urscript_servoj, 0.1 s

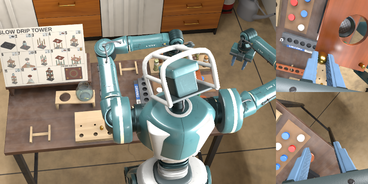R joints 109 72 -113 97 -85 84 -121, 438 -418 220, -1 0 -100, -58 -81 0, 44. L joints 102 7 -85 97 -77 95 5, 366 -54 317, 0 -1 -100, -100 -7 0, 16. Torso joints 413. Base. Camera -739 278 1708, 58 -9 -81, -12 -99 3
servoj([1.9027, 1.2625, -1.9807, 1.6992, -1.4820, 1.4718, -2.1116]) # right
rq_move(153) # right
servoj([1.7747, 0.1202, -1.4754, 1.6915, -1.3502, 1.6557, 0.0913]) # left
rq_move(217) # left
set_torso([0.413])
set_base([0.000, 0.000, 0.0000])

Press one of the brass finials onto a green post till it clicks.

servoj([1.7654, 0.1216, -1.4838, 1.6972, -1.3600, 1.6464, 0.0933]) # left
rq_move(255) # left
